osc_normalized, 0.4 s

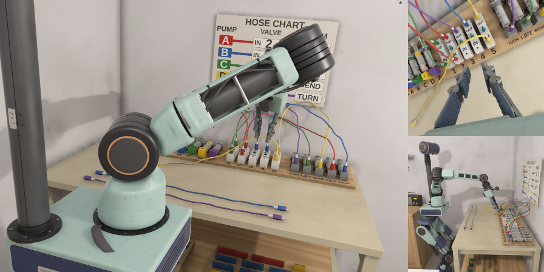R 615 -191 957, 39 7 -92, -18 -97 -15, 28. Camera -521 -281 1295, 92 24 -31, 28 -96 7

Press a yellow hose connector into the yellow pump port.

[-0.166, 0.644, 0.098, 0.287, 0.446, -0.268, 0.40]
